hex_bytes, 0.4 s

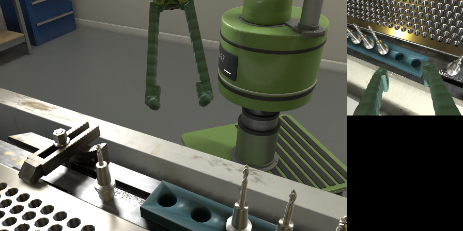R 3 309 535, 6 79 -61, -100 5 -3, 70. Camera 1450, -1 55 84, 100 2 0

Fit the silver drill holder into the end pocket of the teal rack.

7DAC219085FB73BA4A802
